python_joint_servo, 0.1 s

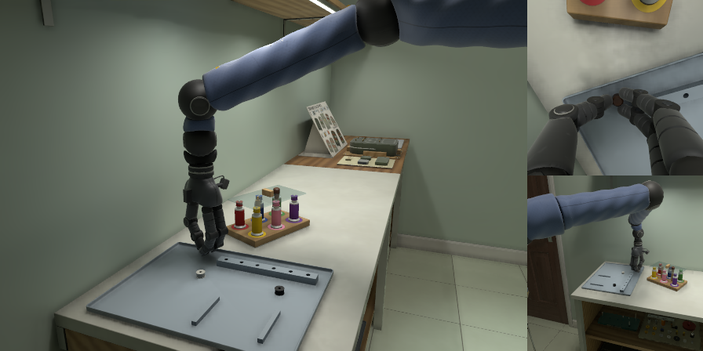R joints 101 44 -125 77 -64 13 -34, 880 -480 34, 2 -1 -100, -92 38 -2, 8, tips 0 -15 176, 15 16 178, -15 15 177. Torso joints 701. Base. Camera 408 299 450, 36 -90 -26, -93 -37 -1
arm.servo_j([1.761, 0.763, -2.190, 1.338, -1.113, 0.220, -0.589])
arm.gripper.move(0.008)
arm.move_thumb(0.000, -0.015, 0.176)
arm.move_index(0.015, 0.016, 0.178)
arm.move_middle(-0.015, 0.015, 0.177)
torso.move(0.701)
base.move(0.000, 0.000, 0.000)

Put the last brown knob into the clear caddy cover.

arm.servo_j([1.782, 0.776, -2.181, 1.349, -1.139, 0.224, -0.571])
arm.gripper.move(0.000)
arm.move_thumb(0.000, -0.011, 0.174)
arm.move_index(0.015, 0.012, 0.176)
arm.move_middle(-0.015, 0.013, 0.176)
